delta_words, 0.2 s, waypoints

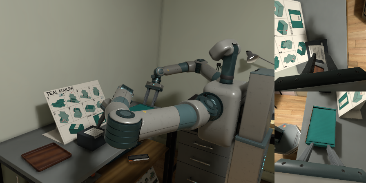R 107 502 1479, -28 89 -36, -79 0 61, 59. L -162 486 993, -45 85 28, 73 53 -44, 38. Camera 1369, 1 27 96, 100 -5 0

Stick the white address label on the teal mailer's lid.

R down 16 tipaway 1 tipright 1 open 1 L left 1 down 2 away 1 close 38
